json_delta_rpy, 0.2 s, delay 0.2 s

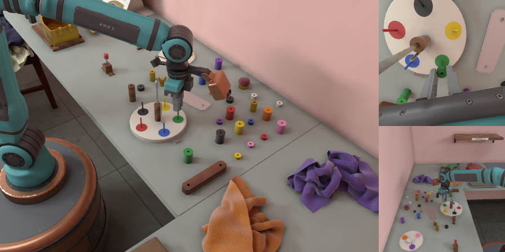R 521 -367 81, 0 0 -100, 83 56 0, 19. Base. Camera 28 -1089 817, 44 58 -69, 82 -58 3

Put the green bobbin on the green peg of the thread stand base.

{"arm": {"position": {"x": -0.1, "y": 0.1, "z": -16.4}, "grip": 0.00}}
